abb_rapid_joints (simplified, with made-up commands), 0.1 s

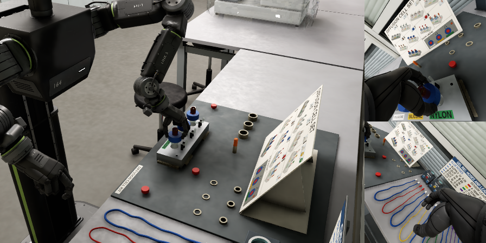R joints 120 112 -115 136 78 -64 11, 362 -371 1026, 0 0 -100, 97 26 0, 42, tips 13 12 105, 20 66 105, 5 67 105, -8 33 55, -18 33 50. L joints 110 18 -142 126 49 -70 146, 434 124 895, -1 1 -100, -91 -42 0, 40, tips 13 -11 105, 21 -63 105, 5 -64 105, -8 -33 51, -18 -33 46. Torso joints 750. Base. Camera 858 -802 1602, -33 77 -54, 91 41 3
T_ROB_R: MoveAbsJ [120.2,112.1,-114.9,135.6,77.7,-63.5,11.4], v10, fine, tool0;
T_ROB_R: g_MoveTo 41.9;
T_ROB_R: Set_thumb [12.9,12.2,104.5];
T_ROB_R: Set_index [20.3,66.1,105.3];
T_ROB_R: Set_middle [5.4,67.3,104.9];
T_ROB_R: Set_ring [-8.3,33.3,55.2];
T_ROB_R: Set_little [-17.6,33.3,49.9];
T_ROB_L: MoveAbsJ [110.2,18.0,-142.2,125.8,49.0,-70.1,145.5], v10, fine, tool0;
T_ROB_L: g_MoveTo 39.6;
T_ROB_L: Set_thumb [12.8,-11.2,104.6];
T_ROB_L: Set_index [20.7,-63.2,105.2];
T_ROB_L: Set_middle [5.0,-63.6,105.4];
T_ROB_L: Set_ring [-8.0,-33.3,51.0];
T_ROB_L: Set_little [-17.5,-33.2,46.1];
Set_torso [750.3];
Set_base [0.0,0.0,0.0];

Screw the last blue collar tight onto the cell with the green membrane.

T_ROB_R: g_MoveTo 42.2;
T_ROB_R: Set_thumb [13.0,12.8,104.5];
T_ROB_R: Set_index [20.2,65.9,105.3];
T_ROB_R: Set_middle [5.4,67.6,104.9];
T_ROB_R: Set_ring [-8.4,33.5,54.3];
T_ROB_R: Set_little [-17.4,33.3,50.1];
T_ROB_L: MoveAbsJ [110.3,32.0,-145.1,129.7,25.6,-52.9,116.8], v600, fine, tool0;
T_ROB_L: g_MoveTo 25.0;
T_ROB_L: Set_thumb [14.4,-34.2,99.7];
T_ROB_L: Set_index [19.2,-51.4,102.5];
T_ROB_L: Set_middle [5.0,-52.2,102.3];
T_ROB_L: Set_ring [-8.1,-33.4,49.9];
T_ROB_L: Set_little [-17.4,-33.1,44.4];
